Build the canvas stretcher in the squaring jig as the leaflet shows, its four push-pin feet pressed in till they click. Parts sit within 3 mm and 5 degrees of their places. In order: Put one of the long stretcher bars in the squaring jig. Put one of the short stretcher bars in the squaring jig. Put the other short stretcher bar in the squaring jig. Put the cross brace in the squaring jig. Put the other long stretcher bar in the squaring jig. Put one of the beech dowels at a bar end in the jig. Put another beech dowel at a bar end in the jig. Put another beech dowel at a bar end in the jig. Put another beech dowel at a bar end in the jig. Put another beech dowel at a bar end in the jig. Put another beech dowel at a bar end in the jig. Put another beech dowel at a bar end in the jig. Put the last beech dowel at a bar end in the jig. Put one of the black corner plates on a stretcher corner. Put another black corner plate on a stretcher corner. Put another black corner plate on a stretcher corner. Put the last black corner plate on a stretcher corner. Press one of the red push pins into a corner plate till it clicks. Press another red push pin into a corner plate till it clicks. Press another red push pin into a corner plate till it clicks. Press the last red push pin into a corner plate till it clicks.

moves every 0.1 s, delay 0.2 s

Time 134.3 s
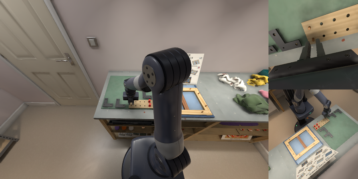C549 R494659346500600500600500498018e518537297

R501507499
R501504499
hold
hold
R500499500500500500481
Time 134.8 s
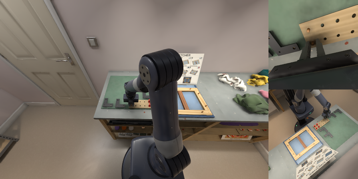C549 R495664346500600500600500498018e517539300

hold
hold
hold
R501498500
R501489500
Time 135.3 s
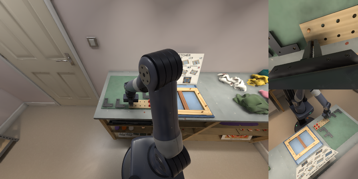C549 R494664346500600500600500498007e517539300

R503478499
R512470499
R523466499
R536473499
R546482499
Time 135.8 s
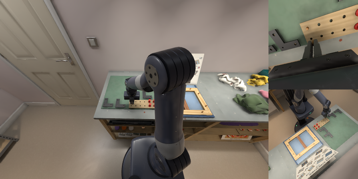C549 R498655346500600500600500498006e521535294

R551490499
R552495498
R553498498
R552499499
R553501499
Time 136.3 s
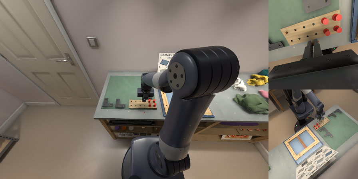C549 R525647345499600500600501498006e534530285

R553502500
R552503500
R552505499
R550510499
R546514499
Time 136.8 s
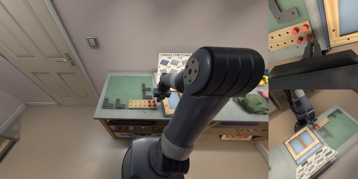C549 R550648344499600500600501498006e541530285

R533518499
R518518499
R507512500
R502504500
hold
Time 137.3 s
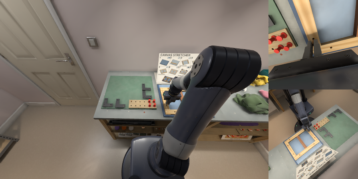C549 R567656344500600500600500498006e549533292

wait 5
R499503499
R498506498
R499508498
R500508499
R500509500
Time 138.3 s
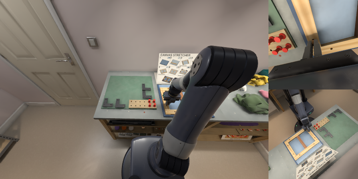C549 R567658344500600500600500498006e550533293

R500508499
R500505499
hold
hold
R500500500
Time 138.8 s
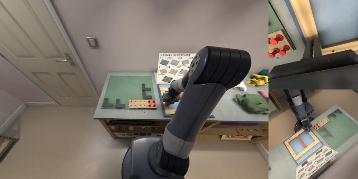C549 R567662344500600500600500498006e551535296

hold
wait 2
R500500499500500500510
R500500499500500500509
hold
hold
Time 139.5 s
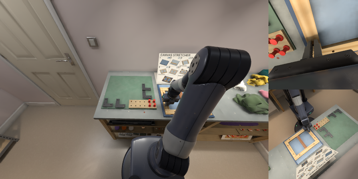C549 R567662343500600500600500498016e551535296

R500496500
R500488500
R495480501501500500503
R482476502
R468477504
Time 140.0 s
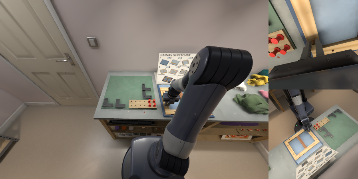C549 R567658344500600500600500498015e549533293

R458484506
R453492507
R451497507
R451499507
R450500507
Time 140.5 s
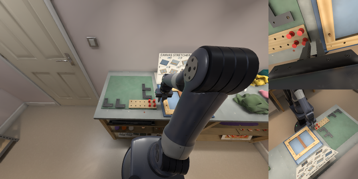C549 R547650347501600500600499498018e540531288

R451501508
R451501508
R451502507
R451503507
R451506508
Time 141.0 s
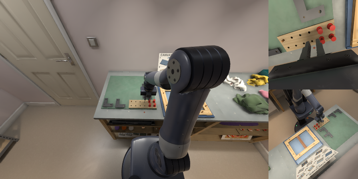C549 R523650351501600501600499498018e532532291

R453510508
R461513506
R474515504500500501500
R487514502
R496508500
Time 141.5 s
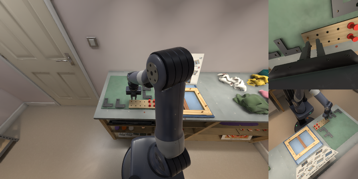C549 R498654355501600500600499498018e521537298

R500501499500500501500
R501499499
hold
hold
hold
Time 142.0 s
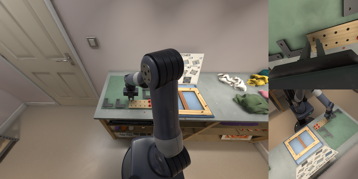C549 R494658356500600500600500498018e519539301

hold
R502499499
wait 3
R501506500
R501512500
R501515500
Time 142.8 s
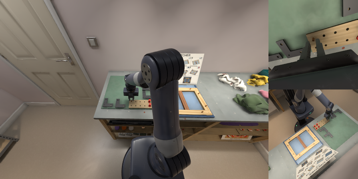C549 R495658356500600500600500498018e519539301

R501512499
R501508499
hold
R500501500
R500500500500500500481
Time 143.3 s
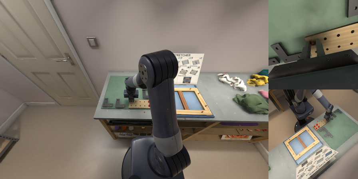C549 R495664356500600500600500498018e517542305

hold
hold
R501499499
R501497499
R501488499
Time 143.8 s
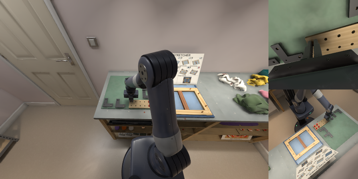C549 R495665356500600500600500498007e517542305

R503478499
R512469496
R524466493
R538472489
R548482486
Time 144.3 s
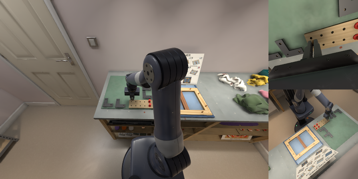C549 R500652354500600500600500498006e522536297

R552490485
R553495484
R552499484
R553500485
R554500485
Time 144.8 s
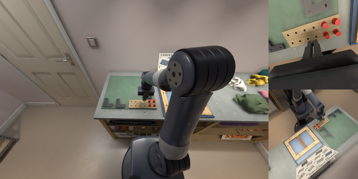C549 R526647346499600500600501498006e534530286

R554500484
R554501484
R553501485
R553502485
R553505485
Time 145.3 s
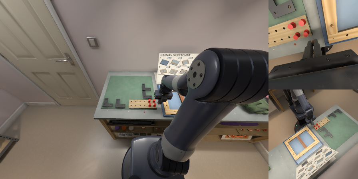C549 R551647339499600500600501498006e541528281

R553510485
R549514486
R535518490
R520519495
R509513498
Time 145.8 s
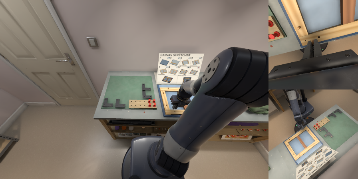C549 R577652331499600500600501498006e550529282

hold
hold
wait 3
R499500500
hold
hold
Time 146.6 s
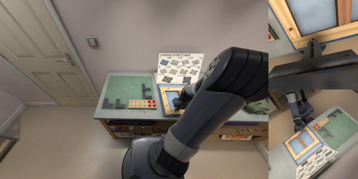C549 R581656330500600500600500498006e554531285

hold
R499503498
R499506497
R500508498
R500509499
R500509500
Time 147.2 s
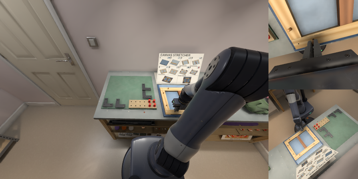C549 R580657330500600500600500498006e555531286

R500508500
R500505500
hold
hold
R500501499500500500510
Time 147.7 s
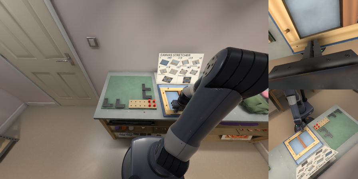C549 R580662330500600500600500498006e556533289

R500501499500500500509
hold
R500499500
R500494500
R500485500
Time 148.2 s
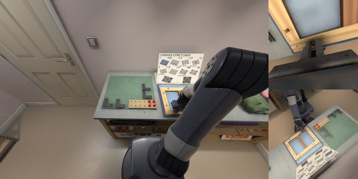C549 R580662329500600500600500498015e557533289

R494479507
R484477519
R475482530500500500506
R470489537
R468495540
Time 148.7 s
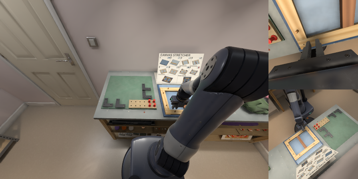C549 R576653335500600500600500498015e552531286

R467498541
R467500540501500501506
R467501539
R467501540
R468501540500500500500
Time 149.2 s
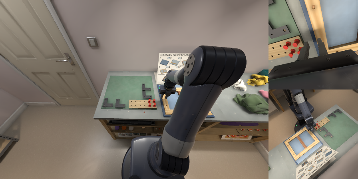C549 R559651357500600500600500498027e547534295

R468501540500500500507
R467501540
R467501540
R468502539
R469505538501500501507
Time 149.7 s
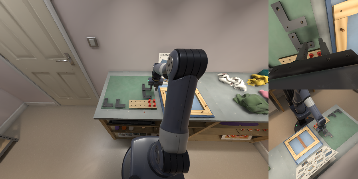C549 R541652379501600499600499498034e540542310

R469508538
R474511532
R482513521
R491511510
R497505503
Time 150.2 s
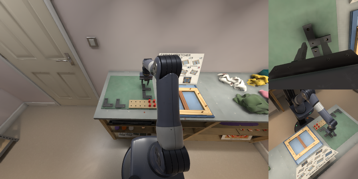C549 R526656398500600500600500498041e532555324

hold
hold
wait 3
R502499498
hold
hold
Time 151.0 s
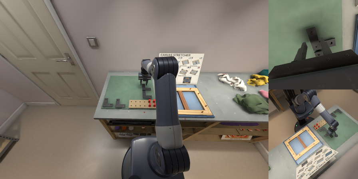C549 R524658400500600500600500498041e531558327

hold
R501506499
R501513499
R501516499
R501514499500500500500
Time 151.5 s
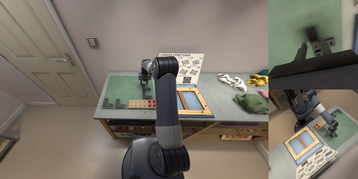C549 R525660400500600500600500498041e531559328

R501509499
R501504499500500500460
R500500499500500500460
R500499499500500500463
hold
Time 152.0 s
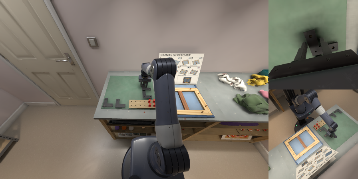C549 R525666400500600500600500498033e531561329

R501498499
R501491499
R502481499500502500500
R512471497500510500500
R523467495500519500500
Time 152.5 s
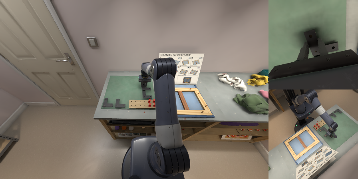C549 R525665400500600500600500498029e531560329

R533474492500527500500
R538484492500532500500
R541491491500535500500
R540494491500535500500
R541497491500535500500
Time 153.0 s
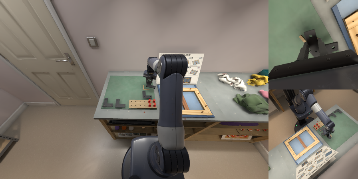C549 R540651397500600500589500454029e539552322

R541498491500534500500
R541499491500535500500
R540501491500534500500
R539504492500534500500
R536506492500532500500
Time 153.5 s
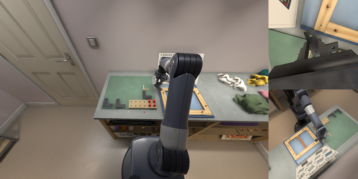C549 R559650393500600500548500412029e547550320

R528510494500524500500
R518513495500515500500
R508509497500507499500
hold
R500499499500500500500
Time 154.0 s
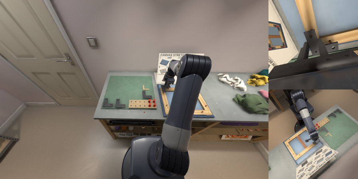C549 R576655389499600500500500400029e555552320

hold
hold
R500501500
R500504500
R500505499
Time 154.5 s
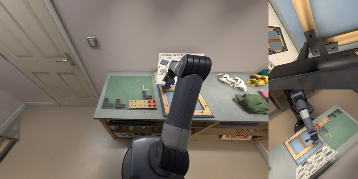C549 R576656389500600500498500400029e556553320

R500504499
R500504499
R500505499
R500505499
R500505499
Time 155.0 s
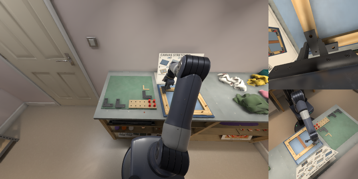C549 R576658389500600500498500400029e556554321

R500504499
R500504499
R500504499
R500504499
R500503499
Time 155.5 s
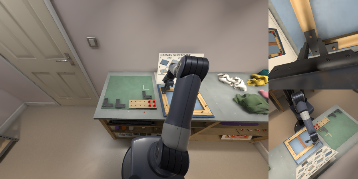C549 R576661390500600500498500400029e556555322

hold
R500499499
hold
hold
hold
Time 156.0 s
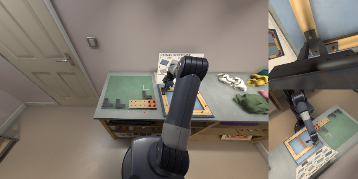C549 R576662390500600500498500400029e557556323

hold
hold
R500499499500500500510
R500499499500500500509
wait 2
R500496499
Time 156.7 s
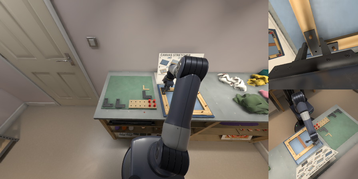C549 R576662389500600500498500400039e557556323

R500487499
R494479496500500500504
R479475489
R465478482
R455487477
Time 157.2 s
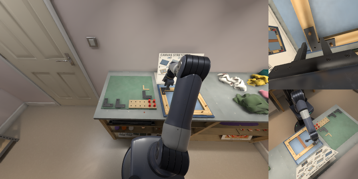C549 R572655388500600500498500400042e554551319

R451495475
R449499475
R450502475
R450506475
R456510478500501501500
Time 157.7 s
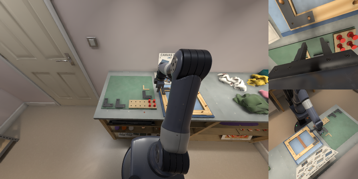C549 R549652377501600500498500400042e544543311

R469515484
R483514491
R494508496
hold
hold
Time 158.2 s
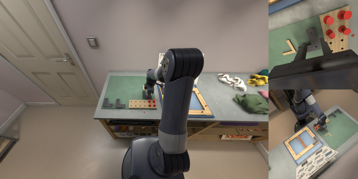C549 R532658369500600500497500400042e535540308

hold
R500507499
R499514499
R499516499
R500513499
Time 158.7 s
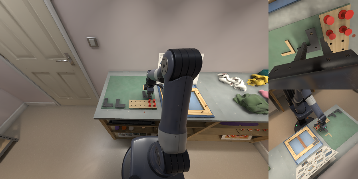C549 R532661368500600500497500400042e535541309

R501509499
R501504499500500500460
R500501499500500500460
R500500499500500500460
hold
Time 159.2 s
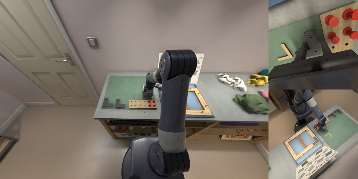C549 R531666368500600500497500400036e535544312

R501498499
R501491499
R502482499500499500500
R513472496500495500500
R527468492500490500500
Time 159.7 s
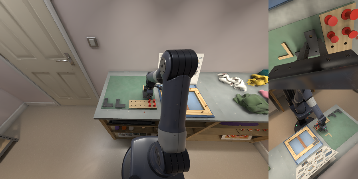C549 R532663368500600500498500400029e535543312

R541474488500485500500
R549484486500481500500
R554492485500479499500
R555496485500479499500
R556498484500478499500
